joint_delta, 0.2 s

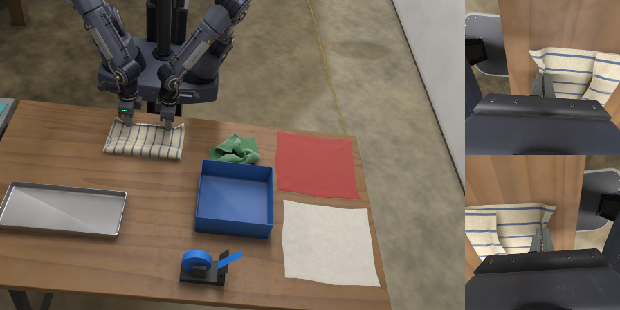R joints -16 37 9 121 -40 39 -31, 355 -73 13, 0 0 -100, -100 0 0, 2. L joints -17 38 10 120 -41 39 -29, 355 65 13, 0 0 -100, 100 0 0, 2. Torso joints 415. Base. Camera 1624 181 1248, -68 7 -73, -3 99 12

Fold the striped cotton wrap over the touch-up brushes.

R501499499501499499500498 L501500500500500500499499 B500500500
